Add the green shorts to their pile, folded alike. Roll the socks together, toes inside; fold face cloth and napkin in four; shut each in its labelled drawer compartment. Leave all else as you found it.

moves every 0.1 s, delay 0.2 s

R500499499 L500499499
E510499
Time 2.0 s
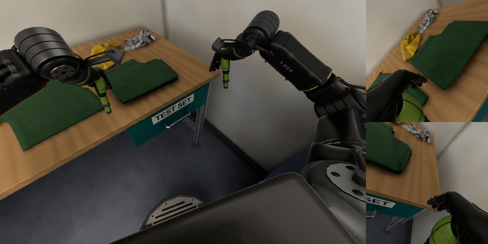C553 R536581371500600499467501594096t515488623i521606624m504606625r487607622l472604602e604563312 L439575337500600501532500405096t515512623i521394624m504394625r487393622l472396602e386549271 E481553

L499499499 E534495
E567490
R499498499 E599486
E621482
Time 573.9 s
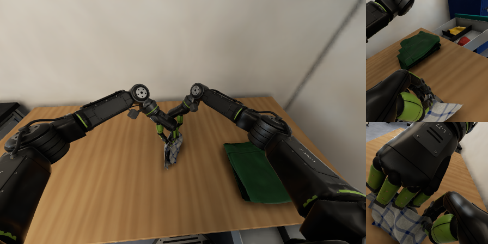C546 R490625361497597475401500510000t516547621i521559626m505556625r488552622l472553609e563574315 L485614338498597475401500511000t516453621i523441625m504444624r487447622l472445609e413567300 E494546

L501499499
hold
hold
R502499498 L502500497
R504499498501499500500 L504502496501499500500
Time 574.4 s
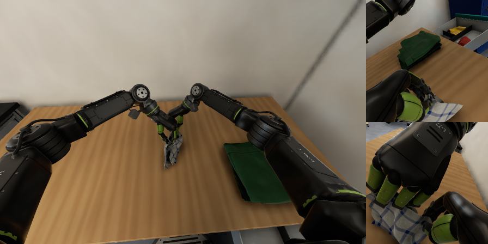C546 R490625361497597475401500511000t516547621i521559626m505556625r488552622l472553609e563574315 L485615338498597475401500511000t516453621i523441625m504444624r487447622l472445609e414567300 E494546

R506500498502499500500 L507504496502499500500e500498500
R508501497503499500500 L508505496503499500500e500499500
R509502497503499500500 L509505495504499500500
R508502497503499500500 L509506495503498500500
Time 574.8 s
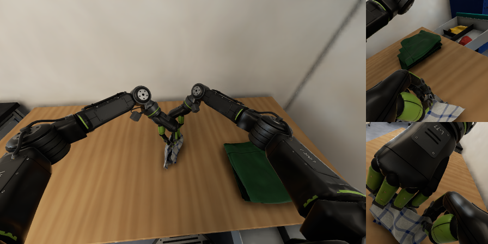C546 R492626361498597476400500509000t516547621i521559626m505556625r488552622l472553609e565575315 L487616338498597476400500510000t516453621i523441625m504444624r487447622l472445609e413567300 E494546

R508502497503499500500 L508506495503499500500
R508503497503499500500 L508507495503499499500
R508503497502499499500 L509507495502499499500
R508502497502499499500e506498499 L508507495502499500500
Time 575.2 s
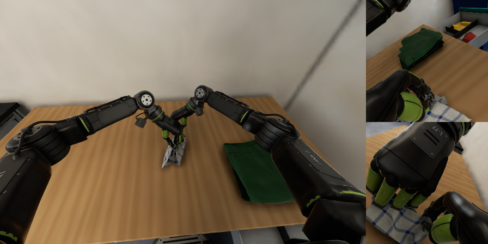C546 R495627360498598481400499508000t516547621i521559626m505556625r488552622l472553609e569576314 L491619336498598481400499508000t516453621i523441625m504444624r487447622l472445609e413568299 E494546

R508503497503499500500 L508506495503499500500
R508503497503499500500 L508506496503499500500
R508504496502499500500 L509507495502499500500
R507504497502499500500 L509507495502499500500
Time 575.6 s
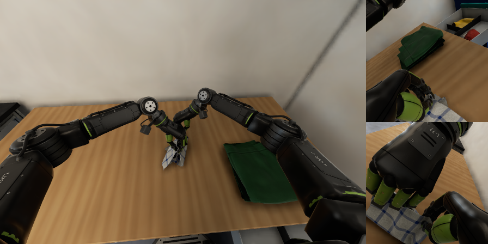C546 R499629360499599484400500507000t516547621i521559626m505556625r488552622l472553609e574576313 L494622335499599484400500506000t516453621i523441625m504444624r487447622l472445609e414570299 E494546

R507504497502499500500 L508507496502499500500
R508504497502499500500 L508507496502499499500
R507504497502499500500 L507507496502500499500
R506504497502499500500 L507507496503500500500
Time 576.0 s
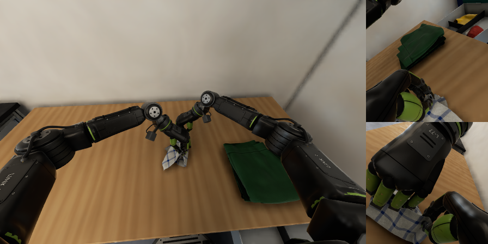C546 R502631359499599487400500505000t516547621i521559626m505556625r488552622l472553609e577578311 L498626334499599487400499505000t516453621i523441625m504444624r487447622l472445609e415572299 E494546

R507505497502500500500 L507508496503499500500
R507505497502500500500 L508508496502499500500
R507505497502499499500 L507508496502499500500
R507505497503499499500 L507508496502499500500
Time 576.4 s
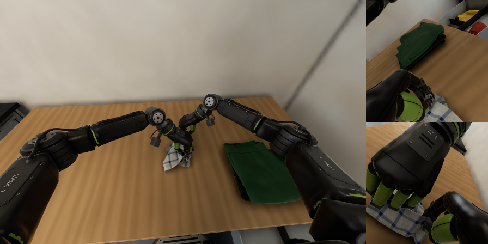C546 R505634358499600490400499504000t516547621i521559626m505556625r488552622l472553609e580579310 L502630333500600491400500504000t516453621i523441625m504444624r487447622l472445609e416574299 E494546

R506505497 L506508496502500500500
R506505497502500500500 L506508496503500499500
R506506497502500500500 L506508496
R506506497503499500500 L506508496502499500500
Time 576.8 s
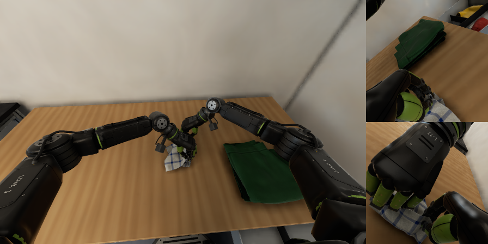C546 R508637357500600494400500503000t516547621i521559626m505556625r488552622l472553609e583580308 L505634332499600494400500503000t516453621i523441625m504444624r487447622l472445609e418576299 E494546

R506506498 L506509496503499500500e505501502
R506506498502500500500 L506509496503500500500
R505505498502500500500 L505507497502500500500
R504504498502500500500 L504506497
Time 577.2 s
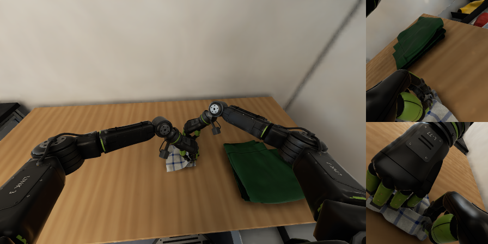C546 R511640356500600497400500502000t516547621i521560626m505556625r488552622l472553609e586582306 L508638331500600497400500502000t516453621i523441625m504444624r487446622l472445609e419578299 E494546

R502503498 L502505498501500500500
R502502498501500500500 L501503498
R501500499 L501501498501500500500
hold
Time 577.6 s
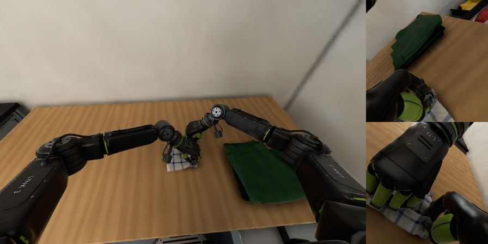C546 R513642356499600499400499502000t516547621i521560626m505556625r488552622l472553609e588583305 L510642330500600499400500502000t516453621i523441625m504444624r487446622l472445609e420579299 E494546

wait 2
Rt502518491i499483493l500501500 Lt502483491i497516494m500505498
Rt500507497i499489496m500496498r500503500l500503500 Lt501494497i497510497m500502499r501498500l500497500
Rt499491502i499498499m499503500r500508500l500508500 Lt500509502i498501499m500497500r501493500l500494500
Rt499486503i499501499m499505500 Lt500514503i499498500m500495501r500492500
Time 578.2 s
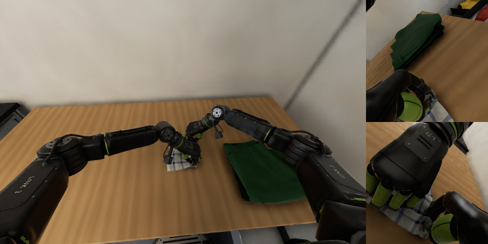C546 R513643356499600500400499502000t516547621i522559626m505556625r488552622l472554609e588583304 L510642330500600500400500502000t515453621i522441625m504444624r487446622l472445609e421579299 E494546

Rt499485503r500507500l500506500 Lt500515503i500497500m500494501l500494500
Ri500503500l500504500 Lt500510502m500497501
Rt500494501i500504501m500503501r500505500l500505500 Lt500506500i500496500m500496500r500497500l501494500
R499498498t500498500m500503500 L499498499t500502500
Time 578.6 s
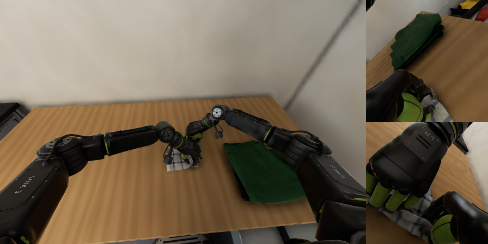C546 R513642356499600500400499502010t515535624i521560625m504561625r488560622l472561609e588583304 L510642330500600500400500502011t515465624i521440625m504439625r487439622l472439609e421579299 E494546

R499497498t500496500i500505500m500505500r500505500l500505500 L499497499t500503500i500495500m500495500r500495500l500495500
R500497499t500497500
R500497499t500495500i500506500m500505500r500505500l500505500 L499497499t500505500i500495500m500495500r500495500l500495500
R500497499 L499497499
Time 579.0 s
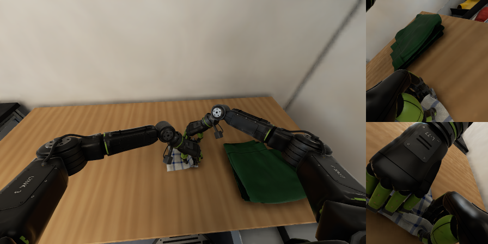C546 R513642356499600500400499502022t515528624i521565625m504565625r488566622l472567610e588583304 L510642330500600500400500502022t515471624i521435625m504434625r487434622l473432609e421579299 E494546

R499496499t500495500i500505500m500505500r500505500l500506500 L500496499t500506500i500495500m500495500r500495500l500495500
R499495499t500496500 L499495499
R500490500t500495500i500505500m500505500r500505500l500505500 L498488499t500505500i500495500m500495500r500495500l500495500
R500482501t500496500e501490504 L495479499m500497500
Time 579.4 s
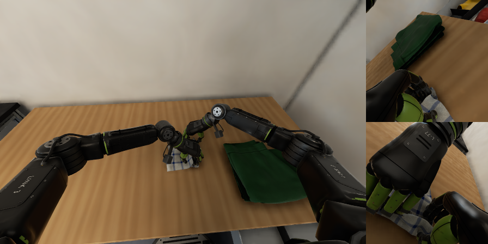C546 R513641356499600500400499502032t515524624i521570625m504570625r488571622l472573610e588582304 L510641330500600500400500502033t515477624i521429625m504429625r487429622l472427609e420579299 E494546

R500476501t500495500i500505500m500505500r500505500l500504500e502487505 L493475499500499500500t500505500i500495500m500496500r500495500l500495500
R501475501 L490478498500498500500i500497500
R501479500500502500500t500496500i500503500m500503500r500503500l500503500 L489484498500495499500t500503500i500497500m500497500r500497500l500497500
R502485500500504501500t500498500 L488491498500490499500t500502500
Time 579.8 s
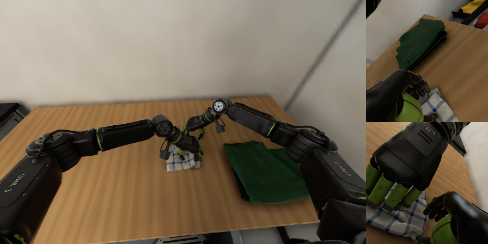C546 R514634357499600500400499502043t515518624i521576625m504576625r488576622l472578610e590579305 L508633330500600500400500501043t515482624i521424625m504424625r487424622l472422609e418575299 E494546

R503490500501506502500t500498500i500502500m500502500r500502500l500503500 L486495499501486499500t500502500i500498500m500498500r500498500l500498500
R504492499501507502500 L482497499501484498500
R505492498500506502500t500498500i500502500m500502500r500502500l500502500 L478497498501484498500t500502500i500498500m500498500r500497500l500498500
R505492499500506501500 L475497498500485498500
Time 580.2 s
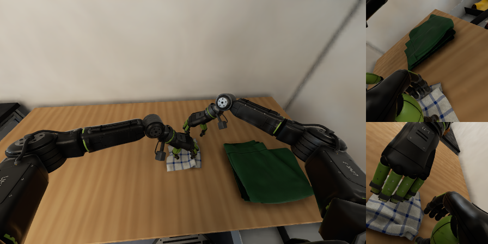C546 R515628357498600501400498509048t515515624i521578625m504578625r487579622l472581610e593576305 L502629330501600501401502484048t515485624i521422625m504422625r487421622l472419610e410572297 E494546

R506493499500506501500t500497500i500502500m501502500r500502500l500502500 L473498499500486499500t500503500i500498500m500498500l500498500e476496485
R506493499500505502500 L472498499501487499500
R507494499500505502500i500502500m500502500r500502500 L472498499501488499500i500498500m500498500r500498500l500498500
R506493498501505501500 L472498499500488499500
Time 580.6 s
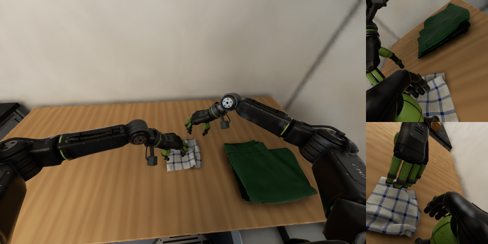C546 R518625357495600501402495518052t515513624i521580625m504580625r487581622l472583610e597575303 L491628330504600503408504462052t515487624i521420625m504420625r487419622l472417610e400571290 E494546

R507494499501505501500t500498500i500502500m500502500r500502500l501501500 L472499499500489499500t501502500i500498500m500498500l500499500
R507494499500505501500 L472499499501489499500
R507495498500504501500i500502500r500502500l500502500 L472499499501489499500i500498500m500498500r500499500l500499500
R506494498500504501500i500501500m500501500r500501500 L472498499500490499500t500501500i500499500
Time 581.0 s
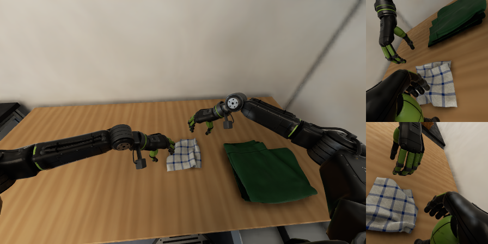C546 R521622357493600502404493525056t515511624i521582625m504582625r487583622l472585610e601574300 L479628330505600504416506446056t515489624i521418625m504418625r487417622l472415610e390571282 E494546

R506495499500504501500t501499500i500501500m500501500r500501500 L473499500500491499500t500501500i500499500r500498500l501499500
R506495499501503501500 L477499500500492499500
R504496499500503501500t500499500i500501500m500501500r500501500 L482499499500493500500t500501500i500499500l500499500
R504497499t500499500 L487499499501495500500
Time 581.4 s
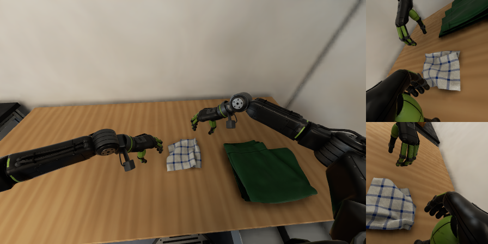C546 R524620357492600503405492531058t515510624i521584625m504584625r487584622l472586610e604574298 L466628330506600506425508434059t515490624i521417625m504416625r487416622l472414609e382570273 E494546

R503498499500501500500 L492499499500497500500
L496499499500499500500
hold
hold
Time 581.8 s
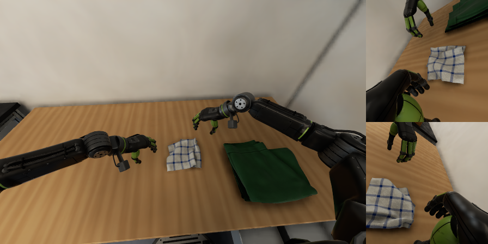C546 R525620357492600503406491534060t515509625i521584625m504584625r487585622l472586610e606573297 L462627330506600506430509429059t515490624i521416625m504416625r487415622l472413609e379570268 E494546

hold
R501499499 L505500501500497500500t500501500i500499500m500498500r500499500l500499500
R502498498500501500500 L510502503500493501500t500503500i500497500m500496500r500497500l501498500
R504498497500502500500 L515504504499490501500t500503500e512510514
R505498497501502500500 L518505505499487500500t500504500i500496500m500496500r500496500l500497499e515512516
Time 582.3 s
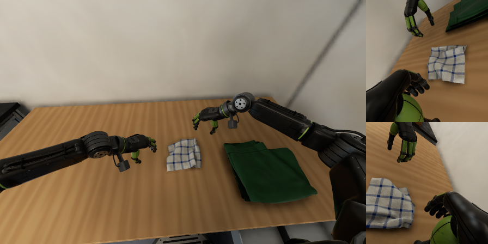C546 R525620357492600503406491534060t515509625i521584625m504584625r487585622l472586610e606573297 L461628331506600506430509429060t515490624i521416625m504416625r487415622l472413609e380570268 E494546

R505498497500502500500 L518505506500485501500t500503500
R505498497500502500500 L518504506500485501500t500504500i500496500m500496500r500496500l500496499
R505498497500502500500 L517504505500485500500
R504498497500502500500 L515504505500485500500t500505500i500496500m500496500r500496500l500495498
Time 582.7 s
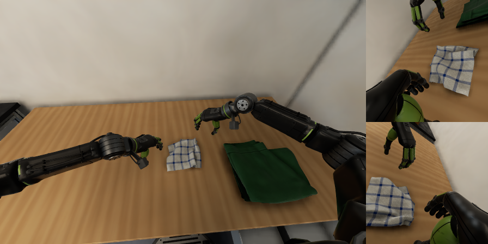C546 R527619356492600503407491537060t515509625i521584625m504584625r487585622l472586610e608573295 L469630333504600506446507416068t515495624i521411625m504411625r487411622l473410609e386576275 E494546

R504498498500502500500 L514505504500485501500
R504498498500502500500 L513505503500485501500t500504500i500496500m500496500r501496500l500497499
R503497497500502500500e504495498 L512505503500486501500
R503497497500502500500 L511506503499486501500t500502500
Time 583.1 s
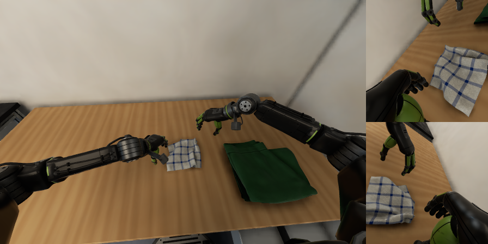C546 R528619356492600504408491539060t515509625i521584625m504584625r487585622l472586610e609572294 L475632336503600506464506407076t515499624i521408625m504407625r487407622l473406607e395583280 E494546

R504497497500502500500 L513509503499487500500l500499500
R505497497500502500500 L514511504499487500500t500501500i500499500r500499500
R505496497500502500500 L513513504498487501500
R504496497500502500500 L510513503498487501500e523509507
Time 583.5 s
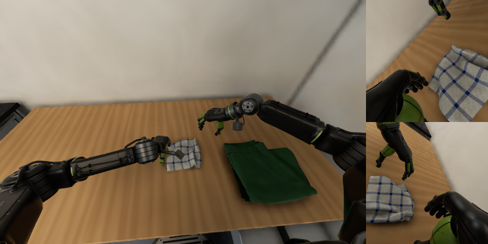C546 R530618355492600504410491542060t515509625i521584625m504584625r487585622l472586610e611570293 L480635337501600505485505401083t515502624i521405625m504404625r488404622l473404606e405590284 E494546

L506514501499492500500e514506503
L502514499500497500500
L499511499
L499507499
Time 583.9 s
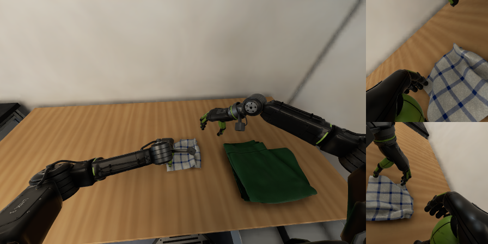C546 R532617354492600504411491545060t515509625i521584625m504584625r487585622l472586610e612570291 L486642339500600502505502400084t515503624i521404625m504404625r488403622l473404607e414594287 E494546

hold
hold
hold
L499500499
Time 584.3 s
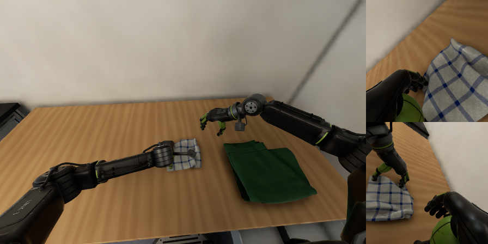C546 R532617354492600504411491545060t515509625i521584625m504584625r487585622l472586610e613570291 L486646339500600502506502400084t515503624i521404625m504404625r488403622l473404607e415596286 E494546

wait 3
R498499499 Lm500499500
hold
hold
Lm501499501
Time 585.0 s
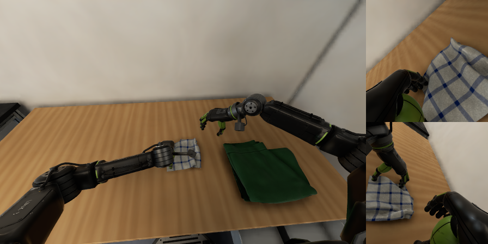C546 R532618354492600504411491545060t515509625i521584625m504584625r487585622l472586610e612570291 L486646339499600502505502400084t515503624i521404625m504404625r488403622l473404607e415596286 E494546

Lt501501500i500499500r500499500l499498499
L499502499499499500500
L499502500499498500500t501504500i500497500m500496500r500497500l499496498
L499502500t500504500m500495500
L498503502t500506499i500496500m499491500r500495500l500494497
L497502503t500505499m499492500l500494497
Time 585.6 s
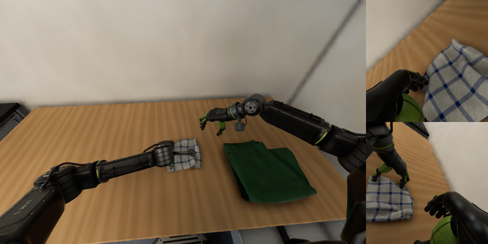C546 R532617354492600504411491545060t515509625i521584625m504584625r487585622l472586610e612570292 L486646340499600502507502400087t515504624i521402625m505403625r488402622l472405607e415596287 E494546

L496502502t500507498i500496500m499491500r500495499l500494497
R499498499 L495502502t500506498m500493500l499495497
L493502501i500498499m500494500r500497500
L490502500t499500500
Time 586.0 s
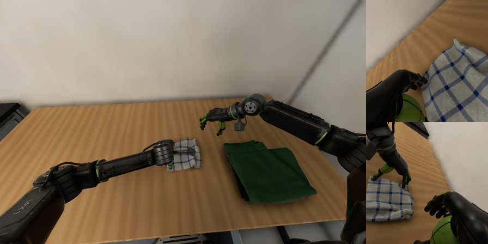C546 R532618354492600504411491545060t515509625i521584625m504584625r487585622l472586610e612570292 L485646341499600502507502400096t515512623i522396625m504393625r488396622l472398604e415596287 E494546

L487501499t499498501i499497499m499499500
L484501499m499501500
L484501498t500498501i500496499m498502501
L484501497m499504501
